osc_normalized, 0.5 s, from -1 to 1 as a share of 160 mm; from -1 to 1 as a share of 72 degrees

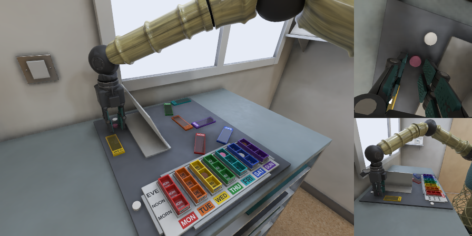R 947 -40 33, 0 0 -100, -30 -95 0, 30. Base. Camera 447 229 398, 52 -67 -53, -77 -64 4

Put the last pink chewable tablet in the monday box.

[-0.002, 0.000, -0.003, 0.000, 0.000, 0.000, 0.72, 0.000, 0.000, 0.000]
